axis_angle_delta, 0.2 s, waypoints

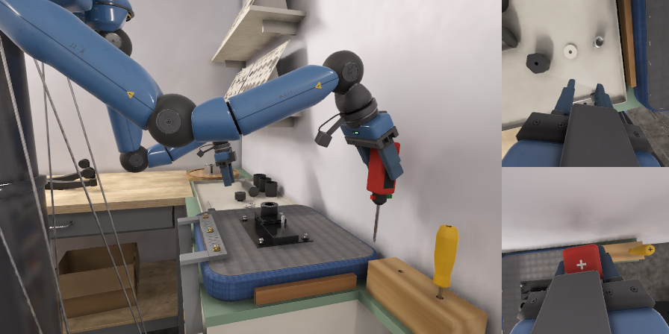R 788 -159 264, 52 17 -84, 30 -95 0, 46. L 438 358 117, 20 -4 -98, -20 -98 0, 39. Base. Camera 491 -733 368, 3 98 -17, 100 -3 1

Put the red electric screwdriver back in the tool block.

right position: 1.8 -4.7 -0.2; rotation: -0.07 -0.08 -0.99 2.5; gripper: 3.6
left position: -0.1 0.0 0.0
base: 0.0 0.0 0.0
